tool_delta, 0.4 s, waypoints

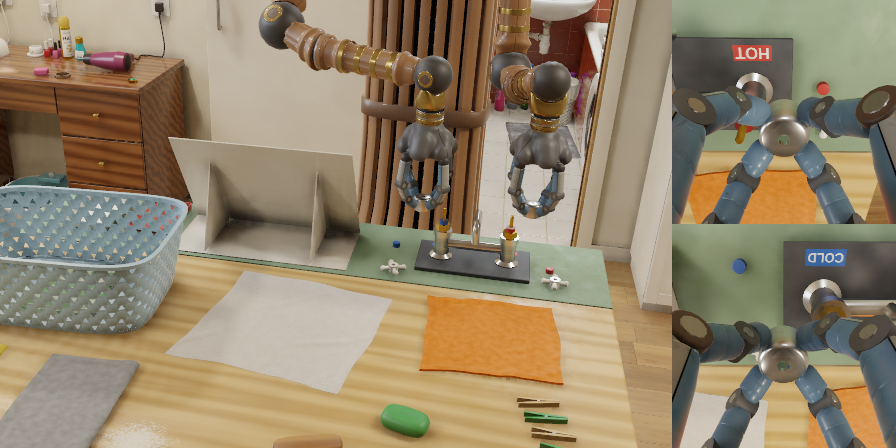R 214 745 1655, -1 100 0, 54 0 -84, 34, tips 0 -27 178, 26 0 179, 0 26 178, -27 0 178. L 456 745 1629, 0 100 0, 84 0 55, 33, tips 0 28 178, 28 0 178, 1 -25 178, -25 0 178. Base. Camera 899, 1 44 90, 100 -2 0

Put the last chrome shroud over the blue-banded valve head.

R538532482500500501485t500517491i474498485m500475486r525500485 L515457483499500502486t502485493i481498491m499522488r524501487 B500500500
